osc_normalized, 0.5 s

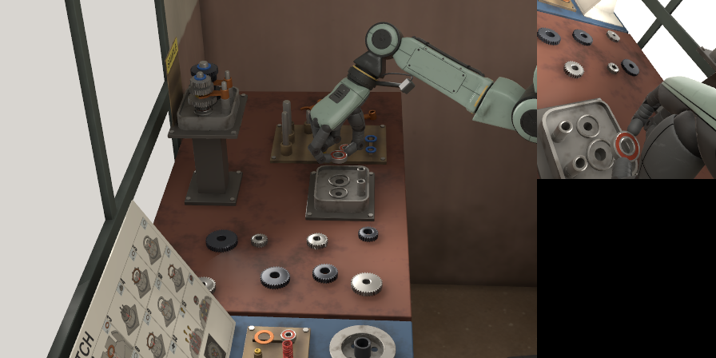R 540 84 77, 2 2 -100, 57 82 3, 19, tips 22 30 129, 23 82 131, 8 53 78, -14 51 69. Base. Camera -75 1550 1079, 39 -74 -55, -90 -44 -5

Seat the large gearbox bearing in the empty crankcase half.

[-0.011, 0.027, -0.003, 0.000, 0.000, 0.000, 0.94, 0.000, 0.000, 0.000, 0.000, 0.000, 0.000, 0.000, 0.000, 0.000, 0.000, 0.000, 0.000, 0.000, 0.000, 0.000]
